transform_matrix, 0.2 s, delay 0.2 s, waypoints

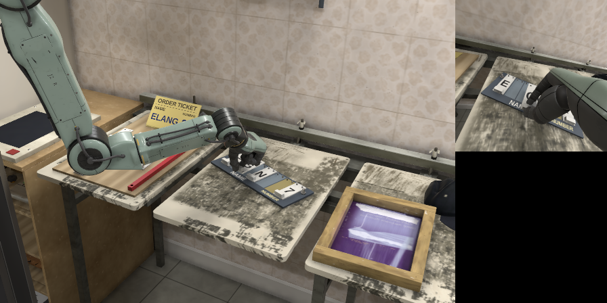R 552 207 70, -13 31 -94, 87 49 4, 0, tips 19 42 149, 22 69 151, 8 53 78, -13 51 69. Base. Camera 294 -1087 800, 15 87 -46, 99 -16 1
matrix: -0.479 0.868 -0.130 0.552 0.812 0.494 0.312 0.207 0.335 0.044 -0.941 0.070; gripper: 0.000; thumb: 0.019 0.042 0.149; index: 0.022 0.069 0.151; middle: 0.008 0.053 0.078; ring: -0.013 0.051 0.069
base: 0.000 0.000 0.000

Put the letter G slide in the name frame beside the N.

matrix: -0.448 0.887 -0.109 0.609 0.833 0.459 0.309 0.179 0.324 0.048 -0.945 0.053; thumb: 0.020 0.050 0.147; index: 0.023 0.061 0.148
base: 0.000 0.000 -0.001
